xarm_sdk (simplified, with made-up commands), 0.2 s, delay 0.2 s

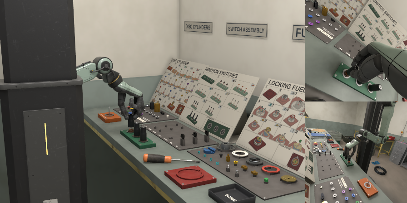R 155 -378 912, -1 -1 -100, 10 -100 1, 13, tips 20 39 148, 30 69 149, 8 72 150, -14 51 67. Base. Camera -1456 63 1347, 92 -31 -22, -32 -95 -1
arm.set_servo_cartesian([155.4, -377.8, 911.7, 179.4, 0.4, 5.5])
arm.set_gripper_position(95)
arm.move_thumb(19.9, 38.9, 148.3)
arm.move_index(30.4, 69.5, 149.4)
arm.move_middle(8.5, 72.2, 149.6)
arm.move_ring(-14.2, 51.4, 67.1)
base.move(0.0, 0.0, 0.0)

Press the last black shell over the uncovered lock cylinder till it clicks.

arm.set_servo_cartesian([155.5, -377.5, 893.2, 179.2, 0.3, 5.5])
arm.set_gripper_position(0)
arm.move_thumb(22.0, 63.3, 139.8)
arm.move_index(28.1, 57.5, 144.6)
arm.move_middle(7.7, 60.5, 144.4)
base.move(0.2, 0.0, 0.0)
